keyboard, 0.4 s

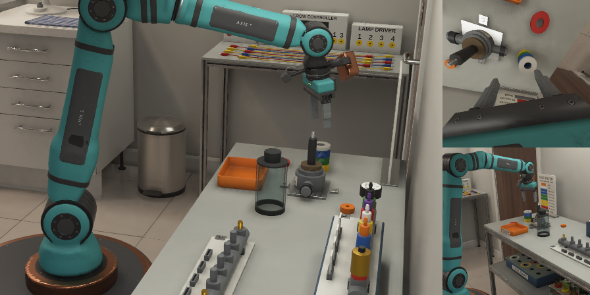R 286 606 1911, 14 99 4, -27 0 96, 74. Camera 767, 1 34 94, 100 -2 0

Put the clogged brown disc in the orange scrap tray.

> a23 r25 s70 i2 e13 l16
